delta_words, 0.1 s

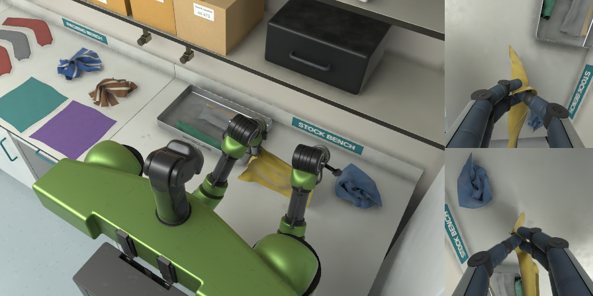R 291 1177 843, 9 99 13, -57 16 -80, 0, tips 0 -4 146, 12 6 147, -12 7 146. L 103 1162 949, 8 99 14, 48 -16 86, 0, tips 0 2 145, 12 -4 147, -12 -1 146. Base. Camera 1437, -1 77 64, 100 1 0

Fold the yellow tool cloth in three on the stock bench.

R left 1 up 32 near 6 tipaway 0t500522487i500482491m500485493 L right 2 up 21 away 3 cw 1t500479488i500519490m500516492 B500500500
